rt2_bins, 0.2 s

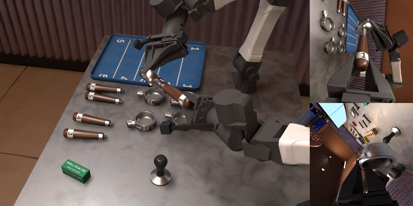R 410 -102 232, 32 87 -38, -53 -17 -83, 8. L 316 25 235, 28 -92 -27, -19 -33 93, 29. Camera 404 690 819, -2 -75 -66, -100 2 0

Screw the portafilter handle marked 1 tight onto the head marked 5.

0 128 128 128 128 128 128 255 128 128 128 128 127 128 191
